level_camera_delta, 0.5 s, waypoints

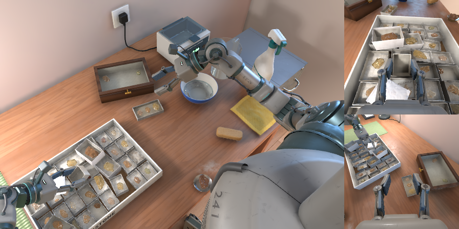R -24 696 620, -81 57 -13, -16 -1 99, 56. L -283 855 355, 63 53 56, 67 -1 -75, 43. Base. Camera 1656, 3 81 58, 100 -3 0

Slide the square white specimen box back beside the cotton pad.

R500500500500499500500 L502494502489500513498 B500500500
